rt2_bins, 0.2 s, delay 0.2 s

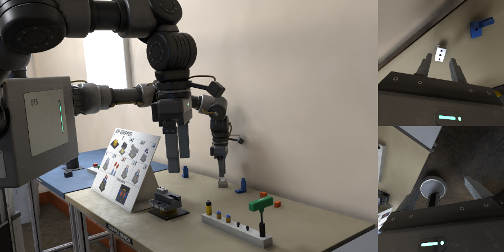R 562 -294 331, 0 0 -100, 0 -100 0, 110. L 572 590 65, 0 0 -100, -4 -100 0, 44. Base. Camera 704 -1038 500, -16 98 -14, 99 15 -7

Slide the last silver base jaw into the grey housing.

0 128 128 128 128 128 128 0 128 128 128 128 128 128 153 128 128 128
